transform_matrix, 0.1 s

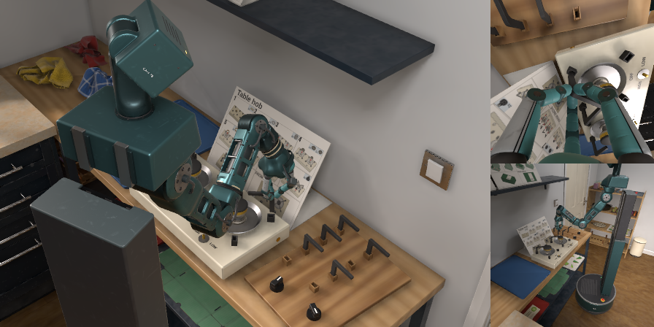R 525 -37 174, 0 6 -100, -41 91 5, 4, tips 0 -10 151, 10 6 152, -9 5 152. Base. Camera -655 -604 1343, 68 38 -63, 49 -87 0
matrix: -0.911 -0.412 -0.005 0.525 -0.412 0.909 0.057 -0.037 -0.019 0.054 -0.998 0.174; gripper: 0.004; thumb: 0.000 -0.010 0.151; index: 0.010 0.006 0.152; middle: -0.009 0.005 0.152
base: 0.000 0.000 0.000

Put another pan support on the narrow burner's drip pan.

matrix: -0.908 -0.418 -0.029 0.525 -0.419 0.905 0.066 -0.035 -0.001 0.072 -0.997 0.170; gripper: 0.005; thumb: 0.000 0.002 0.145; index: -0.014 -0.003 0.136; middle: 0.015 -0.004 0.137
base: 0.000 0.000 -0.001
